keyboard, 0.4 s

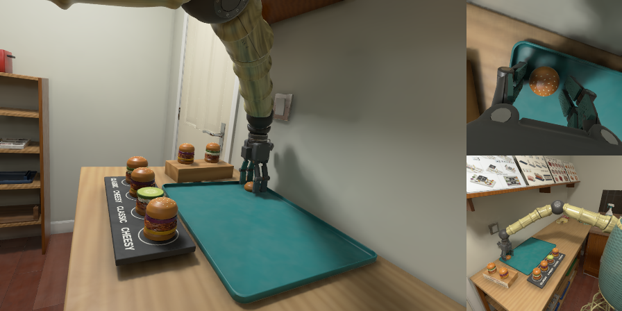R 102 258 809, 5 100 3, 48 0 -88, 71. Base. Camera 285, 3 21 98, 99 -14 0

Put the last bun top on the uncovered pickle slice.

> d1 f1 x22
